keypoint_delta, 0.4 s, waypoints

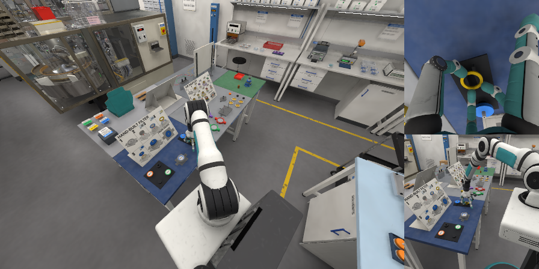R -85 943 740, 0 100 1, -98 0 18, 38, tips 0 -27 134, 111 -36 131, 16 22 133, -16 22 133, -111 -36 131. Base. Camera 962, 0 76 65, 100 0 0

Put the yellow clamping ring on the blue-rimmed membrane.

R499482497484500499514500493t500504498i496502503m499497498r502497498l504502503 B501500500
